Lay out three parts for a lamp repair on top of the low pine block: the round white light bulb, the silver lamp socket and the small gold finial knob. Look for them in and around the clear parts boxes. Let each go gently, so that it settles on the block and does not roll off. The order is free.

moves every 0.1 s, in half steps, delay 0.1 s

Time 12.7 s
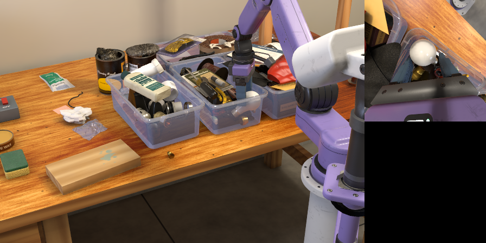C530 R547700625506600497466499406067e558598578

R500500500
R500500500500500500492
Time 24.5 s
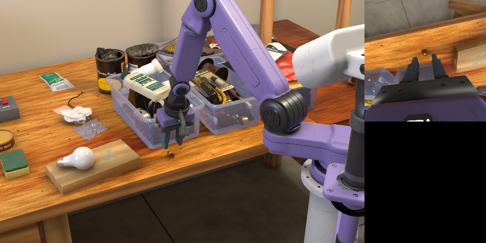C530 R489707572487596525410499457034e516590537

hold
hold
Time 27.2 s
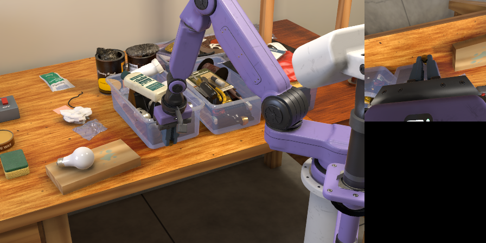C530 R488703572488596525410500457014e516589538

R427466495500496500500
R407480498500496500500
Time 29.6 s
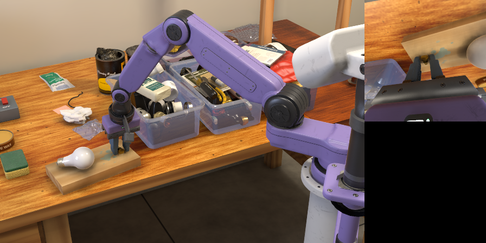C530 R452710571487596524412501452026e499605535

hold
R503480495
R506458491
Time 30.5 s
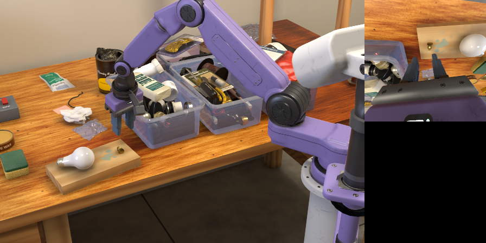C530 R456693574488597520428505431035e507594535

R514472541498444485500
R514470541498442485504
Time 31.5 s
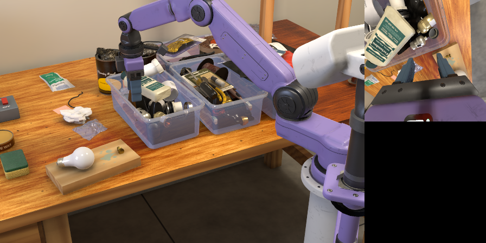C530 R463678597500600508530508405057e514600551

R511522530498464491500
R509542527499484496500
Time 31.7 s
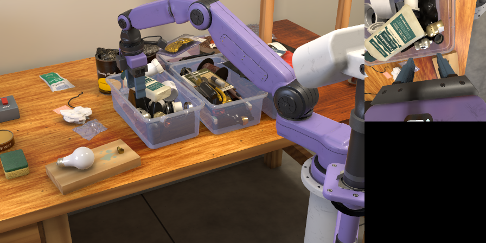C530 R465678600503600507547505412057e513603553

R505544518501494498500
R502534509
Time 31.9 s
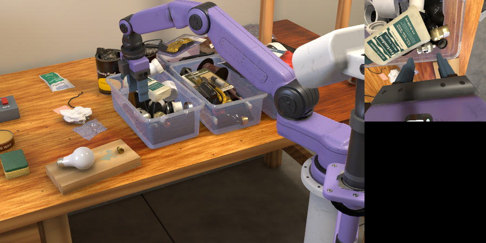C530 R465684603504600507551504414057e513607556

R499520502
hold
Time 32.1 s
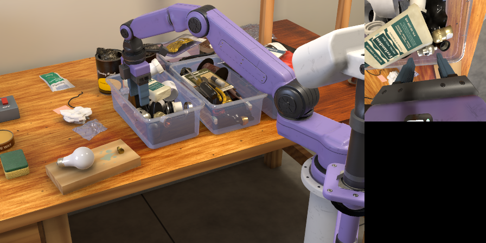C530 R466687603504600507551504414057e512609557

hold
hold
hold
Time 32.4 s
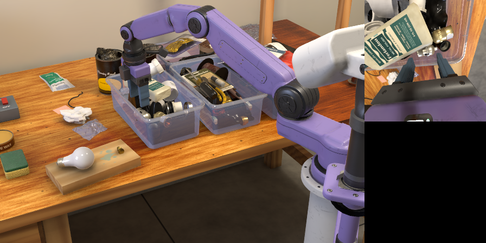C530 R466687603504600508551505414057e512609557

R500518500502502501500
R501538502
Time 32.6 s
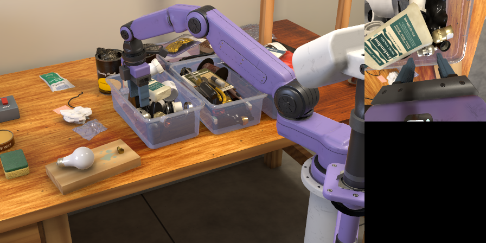C530 R466688603504600508551505414057e512609557

R501542502499502502500
R503538503
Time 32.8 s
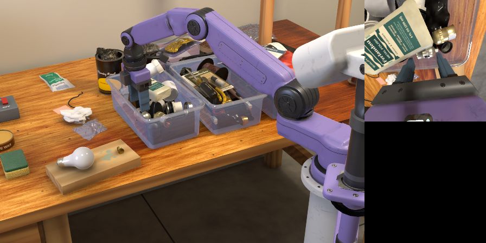C530 R466692604504600508551505414057e511611557

R501530502
R501520502
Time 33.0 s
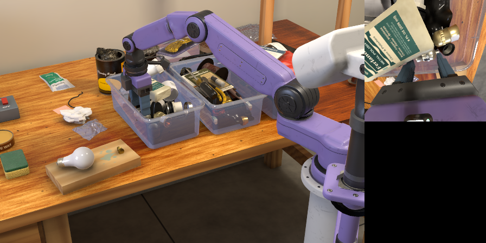C530 R466696604503600508550505414057e511613558

R499508502
hold
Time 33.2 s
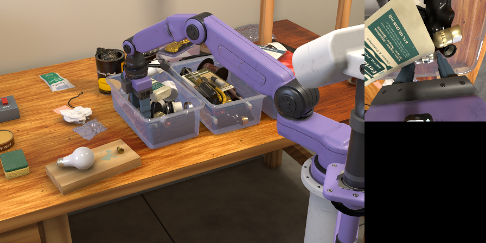C530 R466698604503600508550505414057e511614559

hold
R500500500500500500492
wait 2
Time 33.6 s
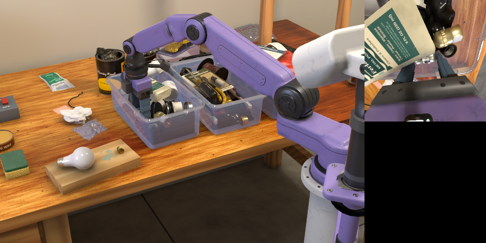C530 R466698604503600508550505414057e511614559

R500500500500500500492
hold
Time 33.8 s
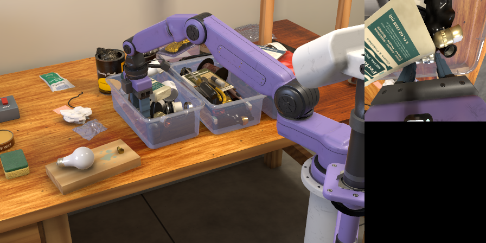C530 R466698604503600508550505414050e511614559

R500500500500500500492
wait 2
R502480492
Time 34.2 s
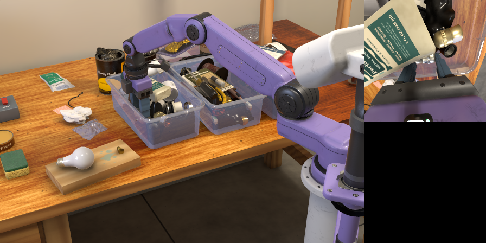C530 R466698604503600508550506414050e511614559

R506454485
R507434481
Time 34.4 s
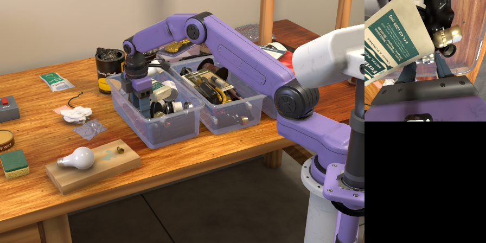C530 R466697604503600508550506414049e511613558

R506424477
R495426464
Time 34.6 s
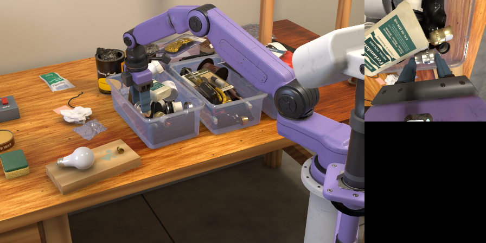C530 R467689602503600508550506414049e513607556

R482440450
R461472436499498498500
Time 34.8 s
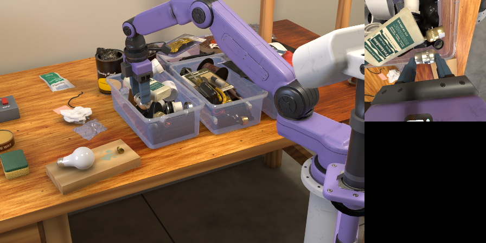C530 R467681598503600508550506414049e514601553

R444504425497498497500
R434526422494498498500
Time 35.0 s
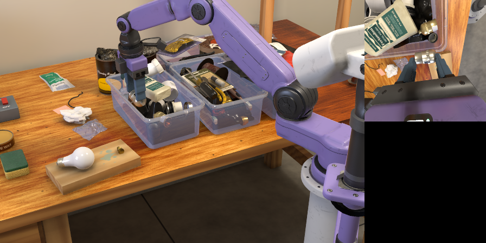C530 R463677591503600508550505414049e513598548

R432536428496498499500
R432542428496498499500
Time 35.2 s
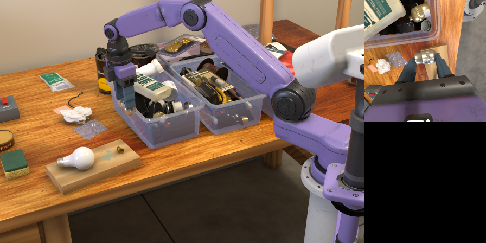C530 R456680582504600506551503414049e507601544

R436544431496498499500
R450556447
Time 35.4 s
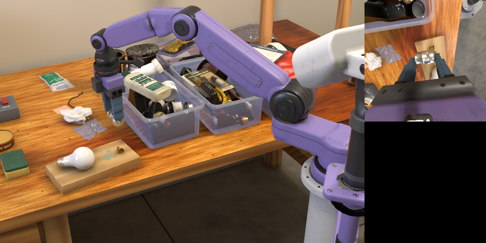C530 R448684574505600504552501414049e502606541

R466566464
R484558483499498502500
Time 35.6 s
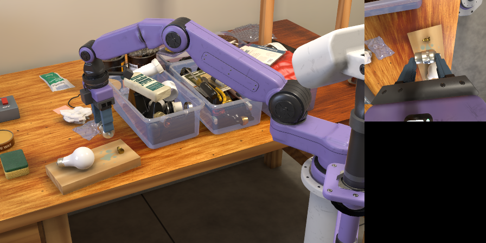C530 R442690568505600504552500415049e497612538

R495540495
R500520500
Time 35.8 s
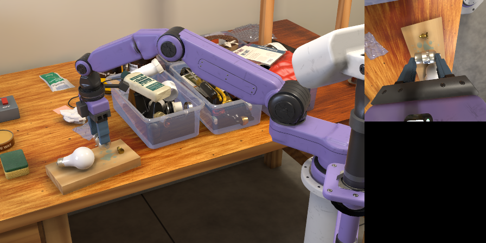C530 R440697565505600504553500415049e495616537

R500506500
hold
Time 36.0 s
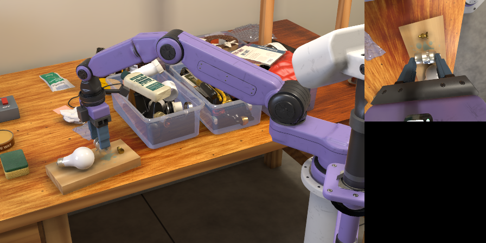C530 R440700565504600503553501415049e494617537

hold
R500512500
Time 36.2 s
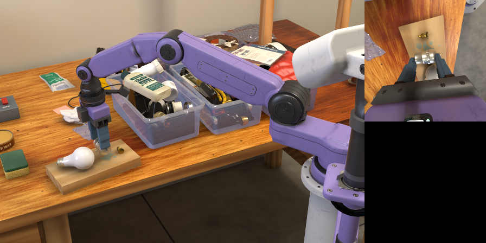C530 R440700565504600503553501415049e494617537

R500524500
R500520500
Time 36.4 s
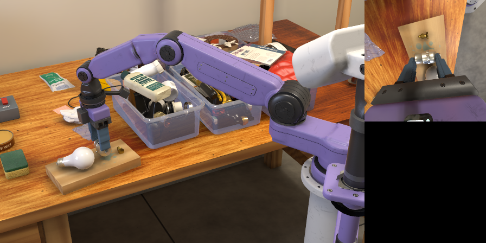C530 R440702565505600503553500415049e494618537

R500510500
R500504500
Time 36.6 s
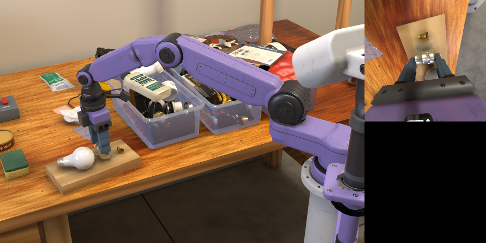C530 R440704565505600503553501415049e494619537

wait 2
R500500500500500500512
hold
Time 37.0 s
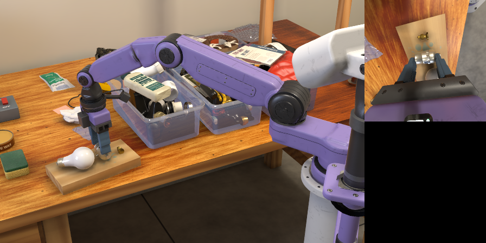C530 R440704565504600504553501415049e494620537

hold
hold
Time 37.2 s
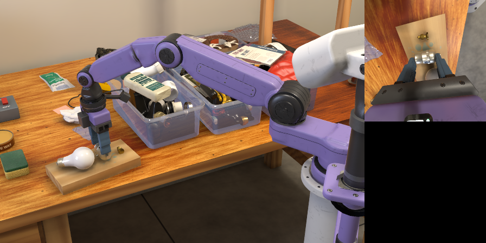C530 R440704565504600504553501415062e494620537

hold
hold
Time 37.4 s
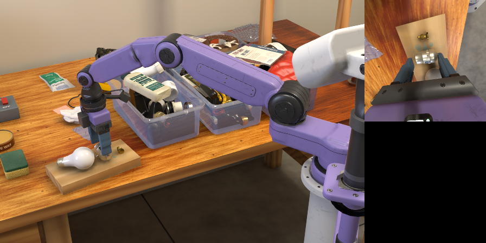C530 R440704565504600504553501415061e494620537

R500490500
R498472499
R501450498
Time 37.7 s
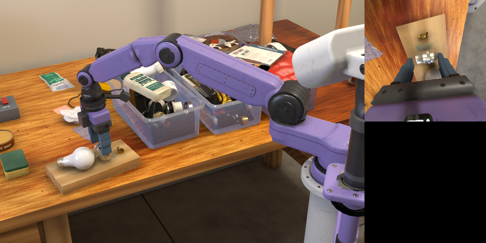C530 R440703565504600504553501415061e494619537

R503428495
R513418489500500500509
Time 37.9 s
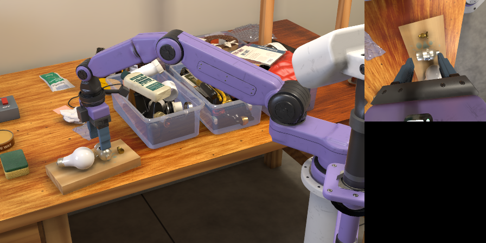C530 R440698565504600504553501415061e495616537

R523416483
R530422481499500498516
